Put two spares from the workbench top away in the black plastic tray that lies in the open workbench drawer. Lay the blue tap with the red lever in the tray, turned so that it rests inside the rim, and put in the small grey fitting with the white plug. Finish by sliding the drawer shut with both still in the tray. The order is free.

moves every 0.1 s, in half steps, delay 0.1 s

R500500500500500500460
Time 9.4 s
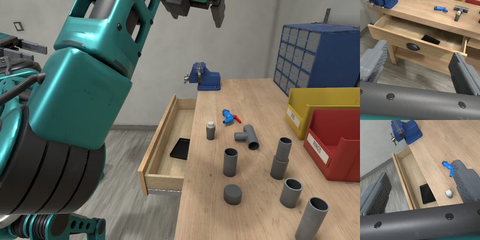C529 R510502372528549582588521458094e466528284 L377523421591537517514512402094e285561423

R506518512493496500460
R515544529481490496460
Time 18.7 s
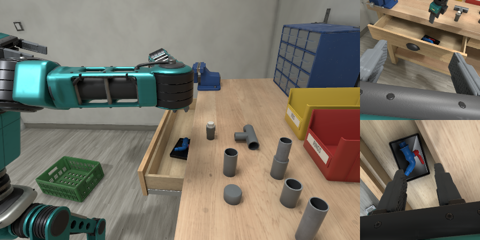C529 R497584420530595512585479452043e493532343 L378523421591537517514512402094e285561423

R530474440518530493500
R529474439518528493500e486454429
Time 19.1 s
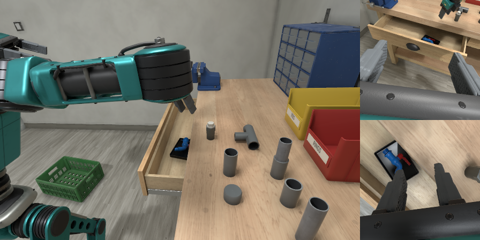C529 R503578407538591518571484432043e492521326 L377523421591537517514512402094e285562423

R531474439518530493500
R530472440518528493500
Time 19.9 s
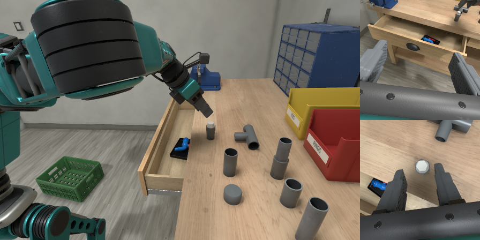C529 R515568383553582522538500408043e478507300 L377523421591537517514512402094e284561423

hold
R500500500
R503514502500500500509
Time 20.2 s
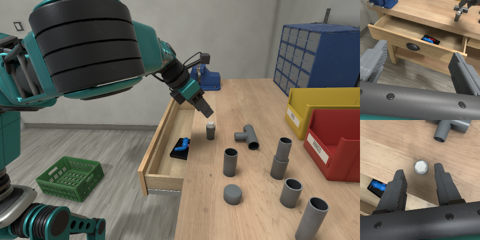C529 R515568383553582522538500408043e477507299 L378523421591537517514512402094e284561423

R514538505
R521554508
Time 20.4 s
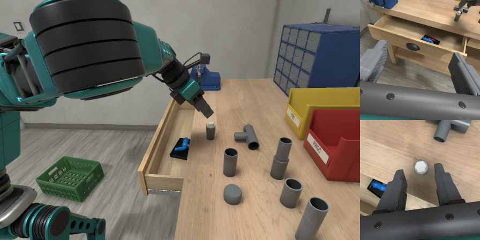C529 R516569383553582522538500408043e478507300 L377523421591537517514512402094e284561423

R523556510
R520550507
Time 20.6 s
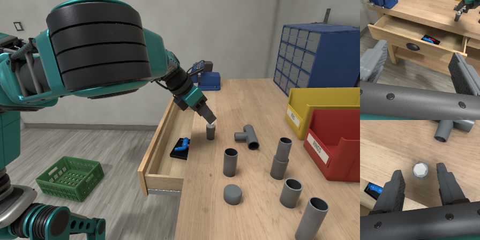C529 R518575384553582522538500408052e480508302 L378523421591537517514512402094e284561423

R515540506
R509526504
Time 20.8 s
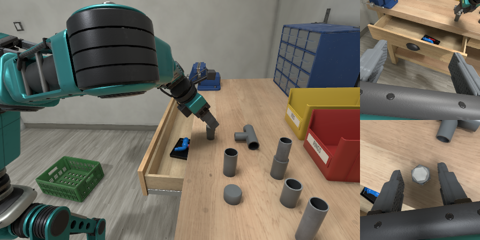C529 R520581385553582522538500408052e481510305 L377523421591537517514512402094e284561423

R504512501
hold
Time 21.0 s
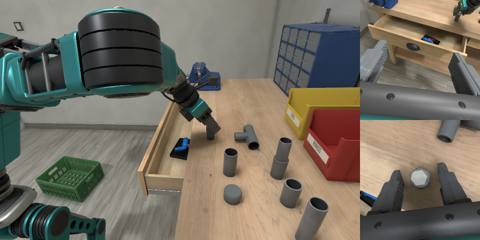C529 R521584385553582522538500408052e482511306 L378523421591537517514512402094e284561423

hold
R500500500500500500460
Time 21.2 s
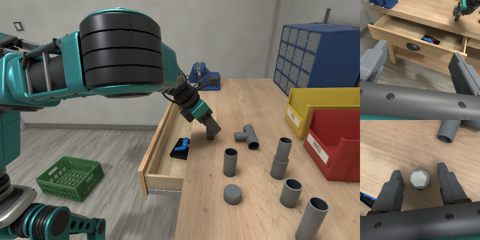C529 R522584385553582522538500408052e483511306 L377523421591537517514512402094e284561423

R499500502500500500460
R500500500500500500460
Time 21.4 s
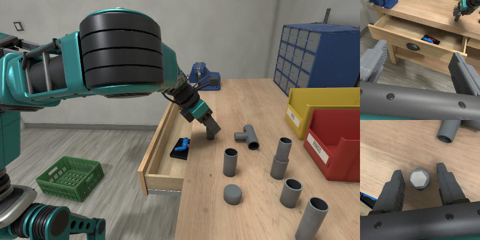C529 R522584385553582522538500408045e483511306 L377523421591537517514512402094e284561423

R500500500500500500460
hold
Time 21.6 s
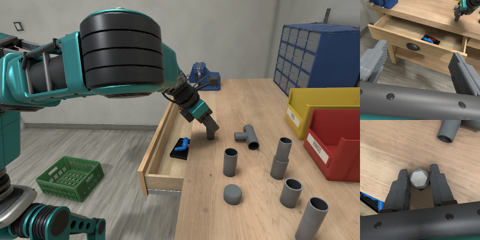C529 R522584385553582522538500408030e483511306 L377523421591537517514512402094e284561423

hold
R496494502
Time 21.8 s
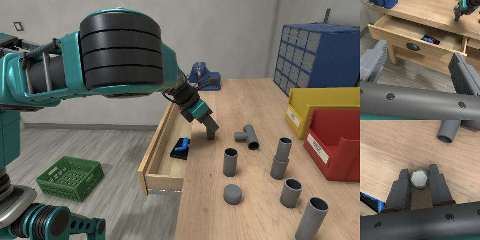C529 R522584385553582522538500408029e483511306 L377523421591537517514512402094e284561423

R487472510500494500500
R473452522500490500500
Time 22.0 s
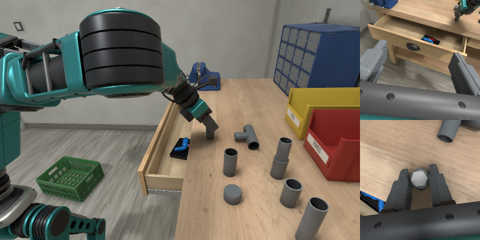C529 R521583386553582522539500408029e483511306 L378523421591537517514512402094e284561423

R450462540500488500500
R432486557500488500500
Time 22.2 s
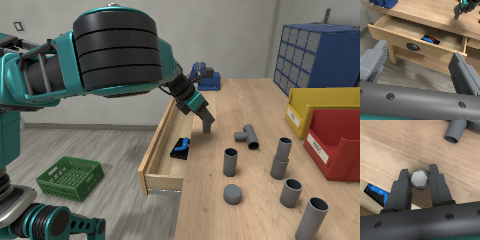C529 R517578389552582524543500409029e482510306 L377523421591537517514512402094e284561423

R426502562500488500500
R423508562500488500500
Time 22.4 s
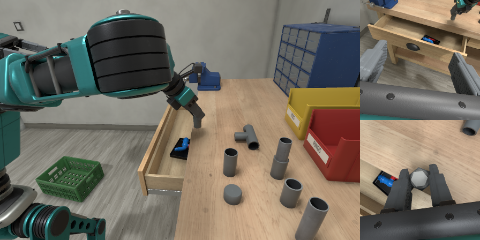C529 R507577397550582527548500412029e486513311 L378523421591537517514512402094e285561423

R424514561500488500500
R428524559500488500500
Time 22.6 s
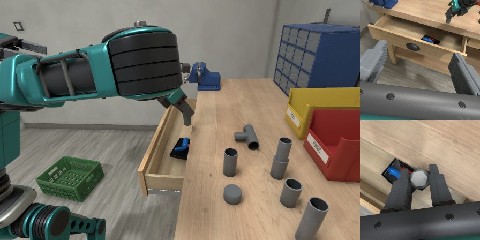C529 R500578402549582529551500414029e487515315 L377523421591537517514512402094e285561423

R440546550500488500500
R455568536502490501500
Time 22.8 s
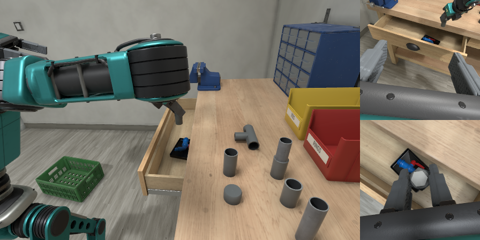C529 R493581409548582531555500416029e490519322 L378523421591537517514512402094e285561423

R474582521502492501500
R490588507
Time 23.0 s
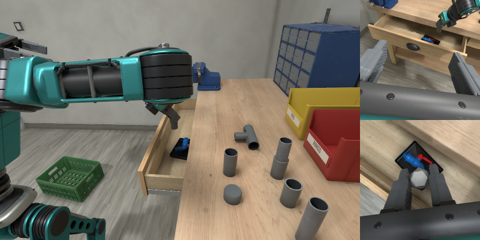C529 R489590412547582533558500418029e492523328 L377523421591537517514512402094e285561423

R497578500500498500500
R498560499500498500500
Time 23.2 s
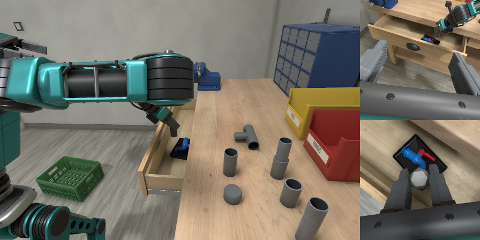C529 R488600412546582534559500419029e493526332 L377523421591537517514512402094e284561423

R500534500500498500500
hold
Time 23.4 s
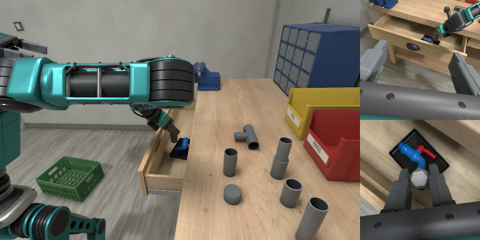C529 R488605412546582534559500419029e493528334 L378523421591537517514512402094e284561423

hold
hold
hold
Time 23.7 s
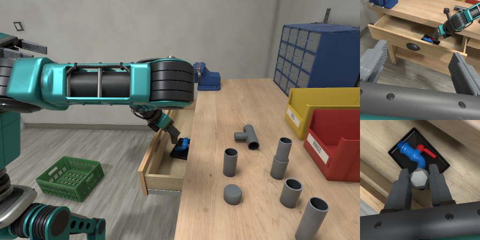C529 R488606412546582534559500420029e493529335 L377523421591537517514512402094e284561423

R524526495
R545552494
